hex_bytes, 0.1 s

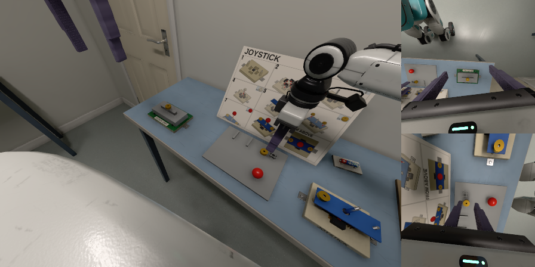R 240 362 274, 0 100 -1, -67 -1 -74, 37. L -241 115 364, 0 100 0, -89 0 45, 128. Base. Camera 445, 0 75 66, 100 0 0

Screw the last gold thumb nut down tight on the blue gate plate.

7D17ED86F8117F5721B53800800800800800800000800800800
